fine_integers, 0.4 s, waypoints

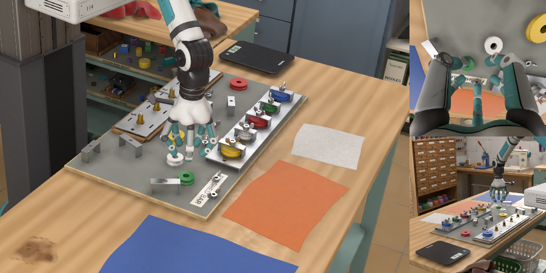R 649 -227 87, 0 0 -100, 57 82 0, 54, tips 0 -35 147, 33 -11 146, 21 28 146, -21 28 146, -34 -11 146. Camera 1429 -1388 997, -45 72 -53, 82 57 7
64941,-22728,8744,-9439,-29937,4,5435,0,-3538,14663,3342,-1073,14611,2078,2815,14616,-2080,2836,14624,-3374,-1088,14615

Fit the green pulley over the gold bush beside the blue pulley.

66678,-25553,6622,-9173,-30060,-18,5485,0,-3562,14671,3349,-1074,14630,2098,2844,14627,-2108,2859,14635,-3403,-1108,14625
